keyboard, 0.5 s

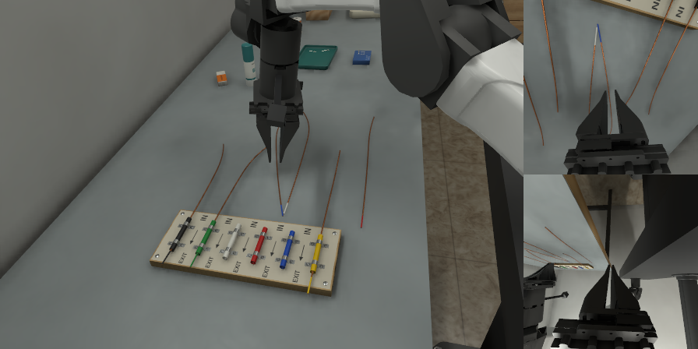R 299 334 642, -29 67 -69, 91 -3 -41, 4. L -15 375 527, -13 99 3, -99 -13 -1, 14. Camera 1214, -6 61 79, 100 10 0

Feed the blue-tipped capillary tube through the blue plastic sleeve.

L> d1 f13 s1 k1 l1
